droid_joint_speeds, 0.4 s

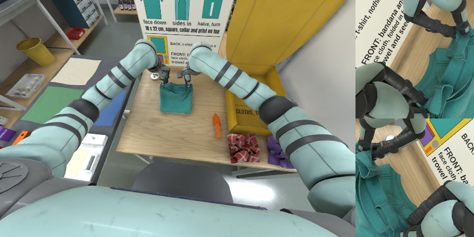R joints 68 20 -50 79 71 -96 68, 557 17 914, -14 -5 -99, 92 37 -15, 1, tips 11 29 106, 14 41 105, 4 43 106. L joints 52 34 -33 94 74 -102 55, 556 130 915, -13 5 -99, -92 37 14, 0, tips 13 -29 105, 20 -40 105, 3 -42 105. Torso joints 258. Base. Head 7 55. Camera 120 9 1366, 47 7 -88, 12 -99 -1

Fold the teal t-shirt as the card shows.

[0.03, -0.14, -0.01, -0.50, -0.18, 0.40, -0.39, 1.00, 0.000, 0.000, 0.000, 0.000, 0.000, 0.000, 0.000, 0.000, 0.000, 0.05, -0.14, -0.03, -0.46, -0.21, 0.35, -0.37, 1.00, 0.000, 0.000, 0.000, 0.000, 0.000, 0.000, 0.000, 0.000, 0.000, 0.000, 0.000, 0.000, 0.000, 0.00, 0.00]
